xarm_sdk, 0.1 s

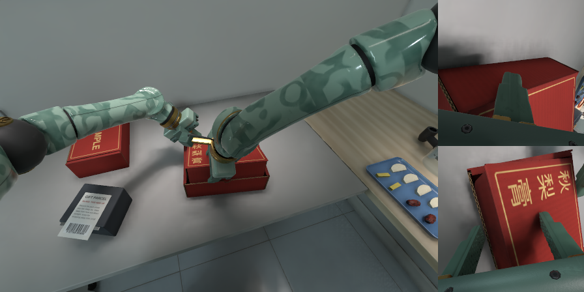R 457 21 121, 31 26 -91, 94 9 34, 69. L 598 57 76, 6 -64 -77, 6 -76 64, 0. Base. Head 0 48. Camera 147 0 548, 67 0 -74, 0 -100 0
right.set_servo_cartesian([457.1, 21.3, 120.8, 159.5, -12.6, 100.4])
right.set_gripper_position(530)
left.set_servo_cartesian([597.9, 57.0, 75.6, 140.1, -0.3, 5.1])
left.set_gripper_position(0)
base.move(0.0, 0.0, 0.0)
head.move(0.0, 47.9)

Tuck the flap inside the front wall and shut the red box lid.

right.set_servo_cartesian([454.2, 21.9, 119.6, 168.6, -12.3, 98.2])
right.set_gripper_position(552)
left.set_servo_cartesian([597.9, 57.2, 75.4, 140.1, -0.3, 5.1])
left.set_gripper_position(3)
base.move(-0.1, 0.0, 0.0)
